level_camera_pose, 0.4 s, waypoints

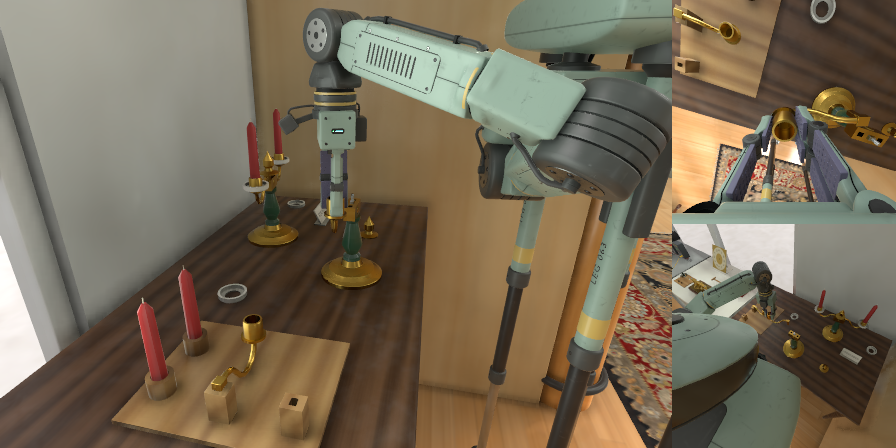R -2 213 614, 0 100 0, -9 0 100, 28. Base. Camera 440, 0 38 92, 100 0 0
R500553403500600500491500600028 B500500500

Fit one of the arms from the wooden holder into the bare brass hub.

R501551412500600500522500597016
